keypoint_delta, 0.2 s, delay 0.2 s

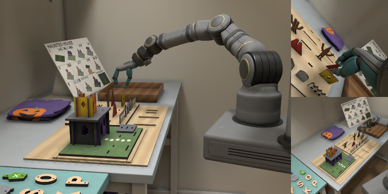R -102 308 1488, -16 99 2, -98 -17 9, 16, tips 13 25 105, 18 54 105, 3 54 105. Base. Camera 415, 0 23 97, 100 1 0

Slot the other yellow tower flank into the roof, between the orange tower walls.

R504523517498500500499499504t500499499i500501500m500500500
